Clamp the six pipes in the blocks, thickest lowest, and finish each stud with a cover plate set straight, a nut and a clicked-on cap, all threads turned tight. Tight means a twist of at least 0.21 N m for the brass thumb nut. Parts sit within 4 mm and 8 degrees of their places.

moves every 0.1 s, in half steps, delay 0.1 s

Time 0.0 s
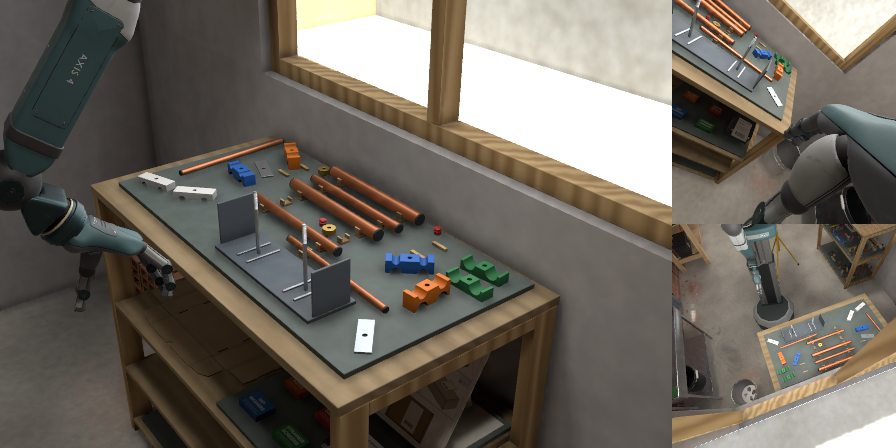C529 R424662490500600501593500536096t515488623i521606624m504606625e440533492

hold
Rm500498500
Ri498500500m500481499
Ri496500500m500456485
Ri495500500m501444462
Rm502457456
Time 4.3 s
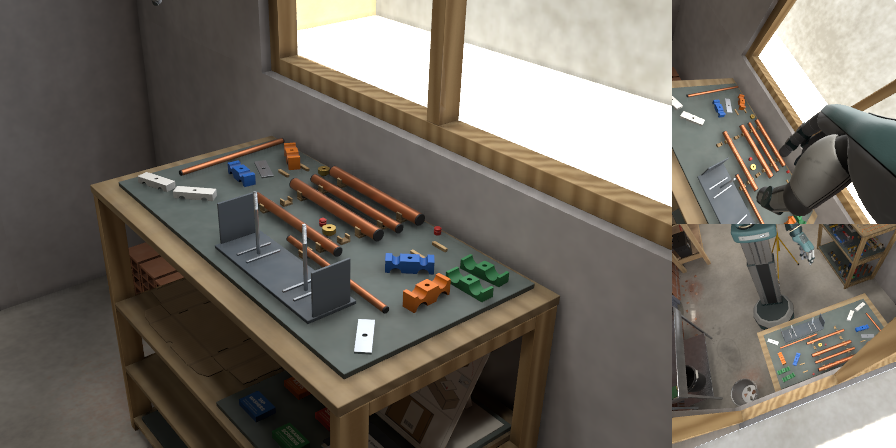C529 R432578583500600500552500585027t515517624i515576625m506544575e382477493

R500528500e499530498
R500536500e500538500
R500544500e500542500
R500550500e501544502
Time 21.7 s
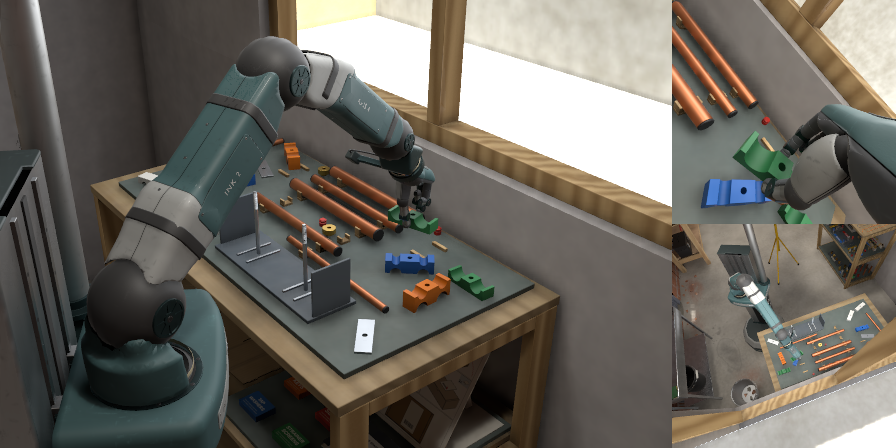C529 R534685594498600502561500580014t515527624i515567625m506544563e479587506

R398450517498484501500
R397452518499484503500
R394454517499484503500
R394456517500482500500
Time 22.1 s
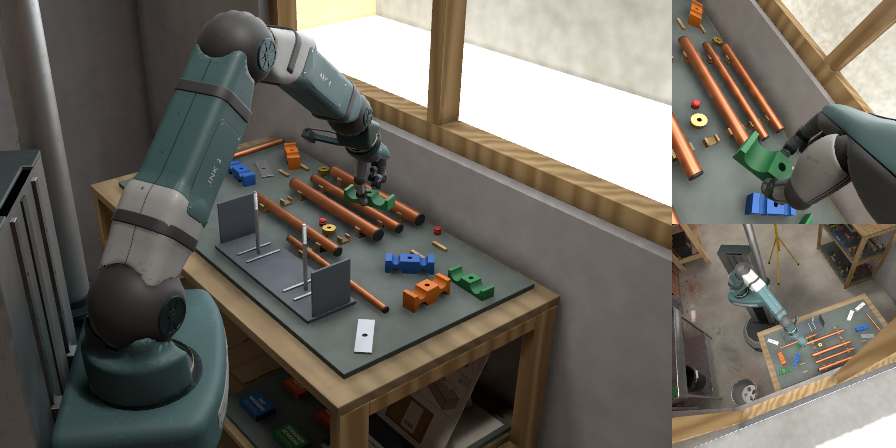C529 R512675598497600502551500586014t515527624i515567625m506545562e468578503

R392464518500482500500
R389474517500482500500
R386482519498480501500
R386490519498480501500
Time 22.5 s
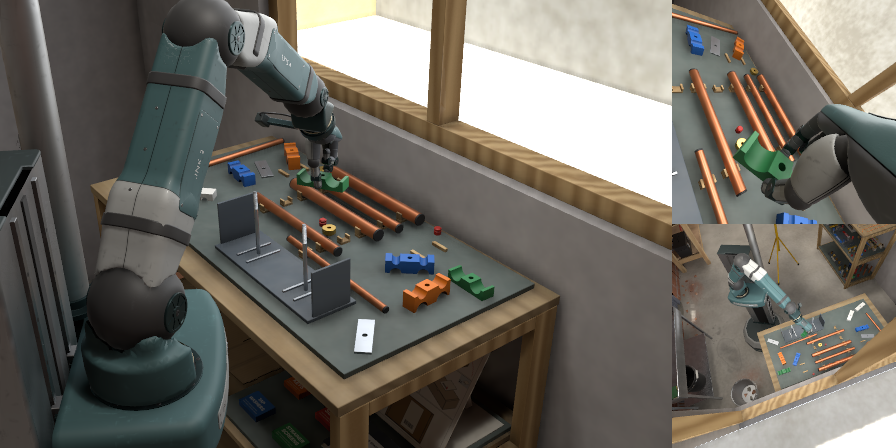C529 R490668601497600502538499592014t515527624i515567625m506545562e458572500

R386502519500480500500
R389510517501480502500
R406512515501484502500
R430512509500488500500
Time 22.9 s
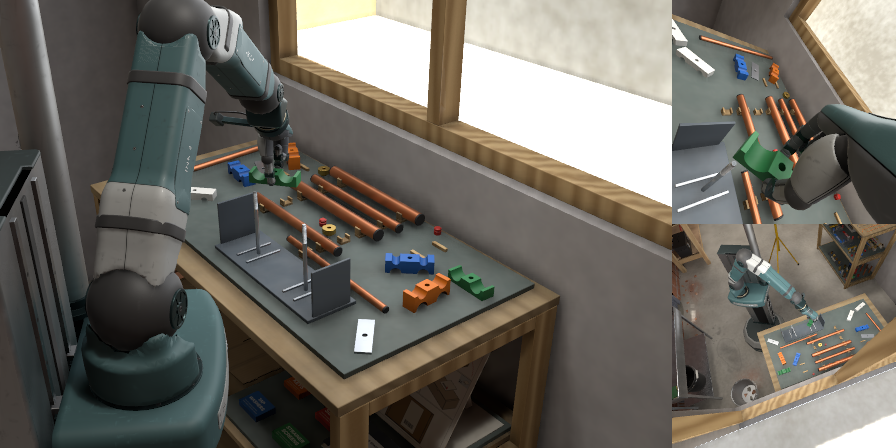C529 R468668605497600501525500597014t515527624i515567625m506545562e451571501

R460508505
hold
R496500500501500502500
hold
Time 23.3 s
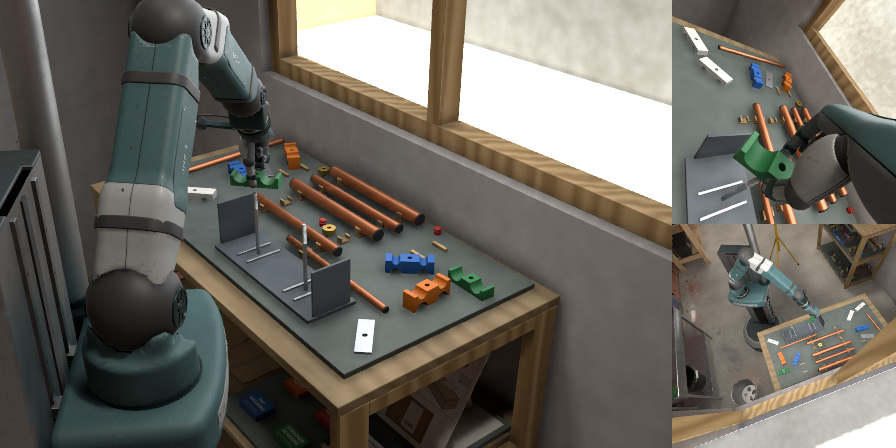C529 R461670606497600501521500598014t515527624i515567625m506545562e448572502

R499502498
R498512496
R495524496
R496530497
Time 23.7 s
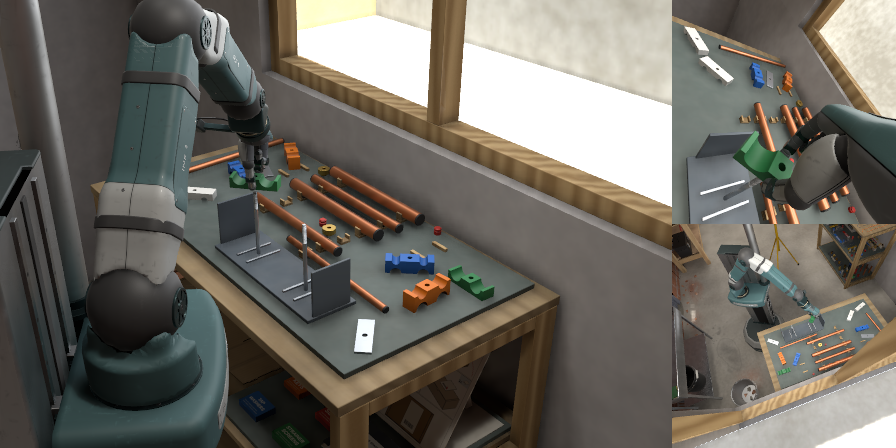C529 R460672605497600501521500598014t515527624i515567625m506545562e448572502

R499530498502498499500
R499532498500494496500
R499528498499490494500
R498518501500482487500
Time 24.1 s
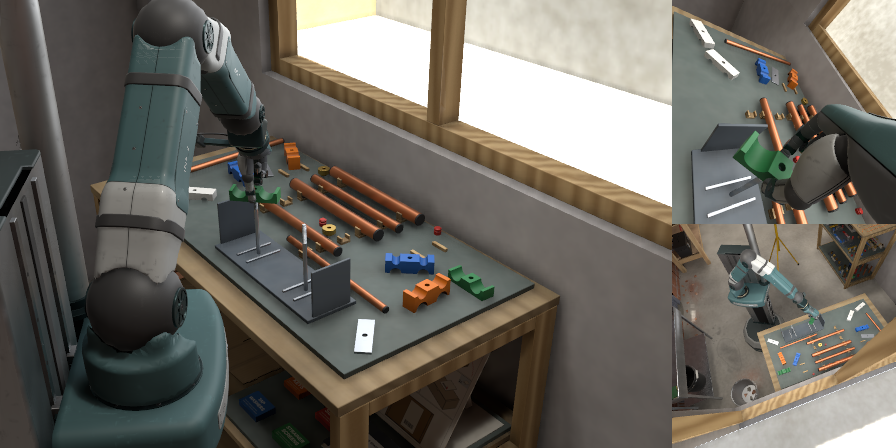C529 R460678605498600501518499598014t515527624i515567625m506545562e448574505

R497506499499472480500
R496500500500468478500
R496498500500468478500
R496500497501468477500
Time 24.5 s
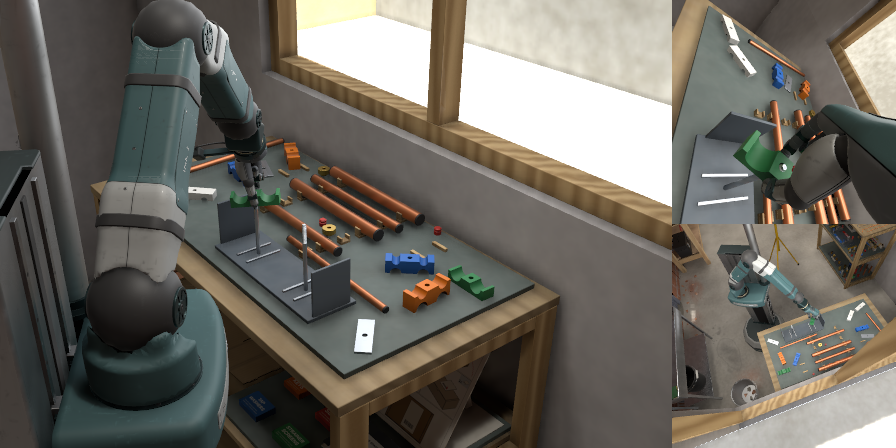C529 R460680605512599502498499600014t516527624i515567625m506545562e448575506

R496500497503468476500
R496500497505470475500
R496500497505470475500
R498502496508470476500t499509498
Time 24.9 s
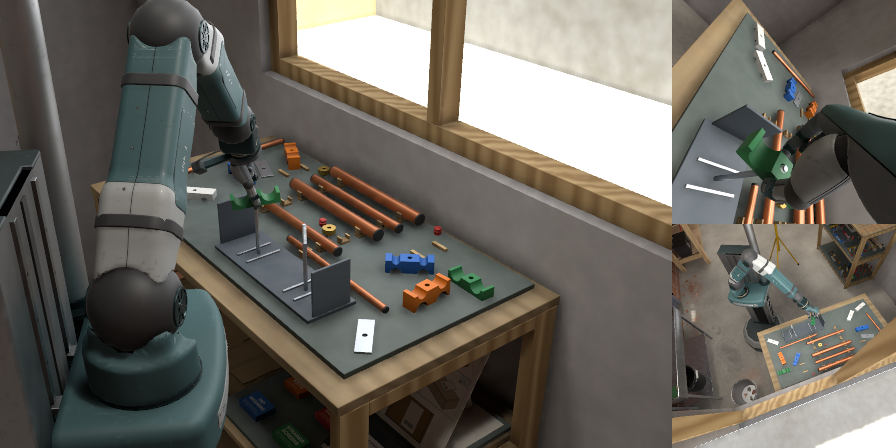C529 R459680605529595508475499597014t516527624i515567625m506545562e446574505

R498502496509472475500
R497502495511472474500
R497502495513474473500
R498502496516476474500
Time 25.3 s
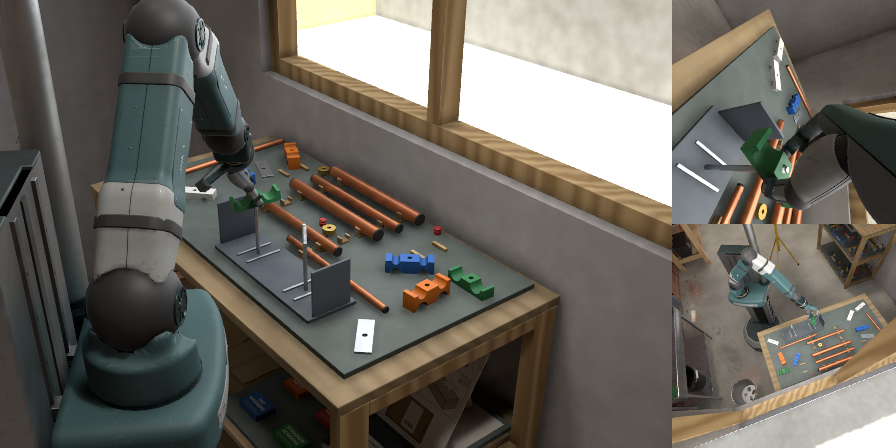C529 R459680605543587523455499590014t516527624i515567625m506545562e446573504

R498502496516476474500
R500504496517478473500
R500504496520480474500
R500504496517484477500
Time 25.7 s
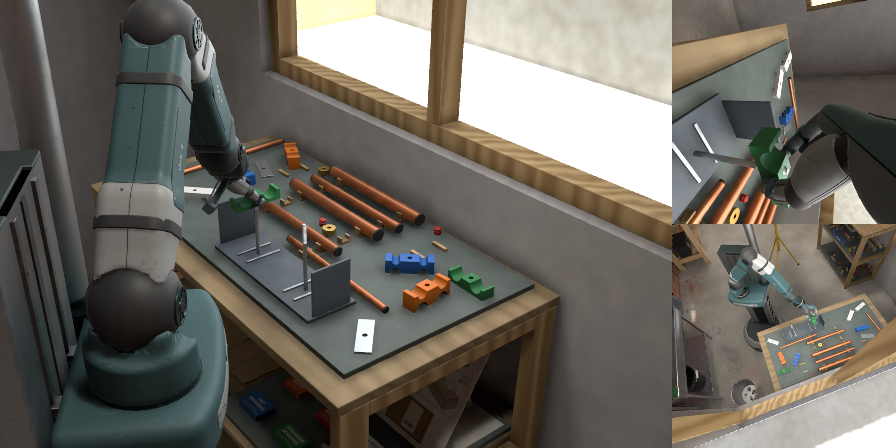C529 R459680605554573541441499581014t515527624i516567625m506545562e445573504

R501502497512490485500
R500500500501498497500
R501498502491506509500
R502496504490510515500
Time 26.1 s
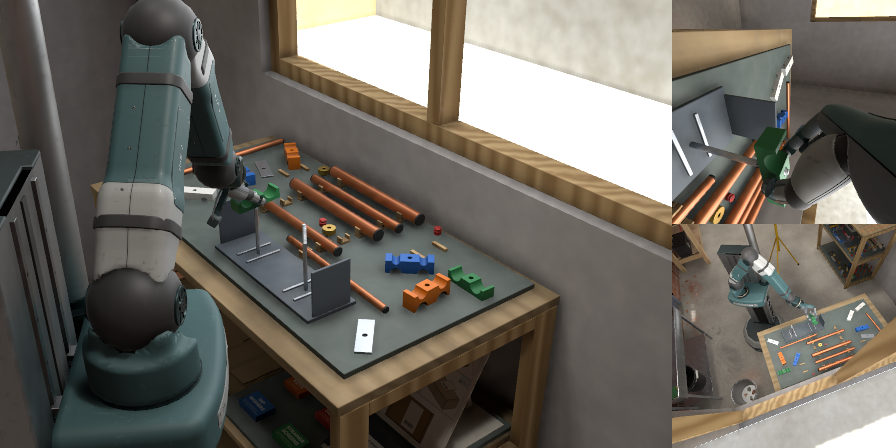C529 R459680605557567547437500578014t515527624i516567625m506545562e444573505

R501498502490510515500
R501498502
hold
hold
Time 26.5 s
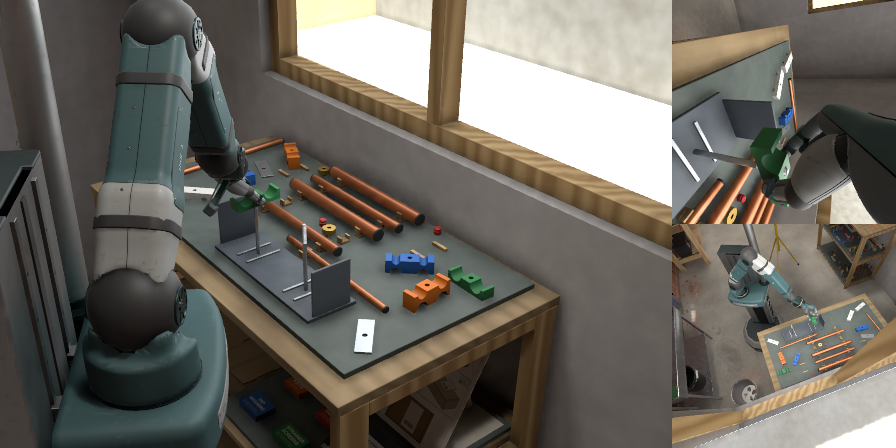C529 R459680605554574540441499581014t515527624i516567625m506545562e445573504

hold
R502502499t501514496i502486496m500500501
R501506497502500499500t501516495i502484495
R499508498t501517495i502483495
R499510498
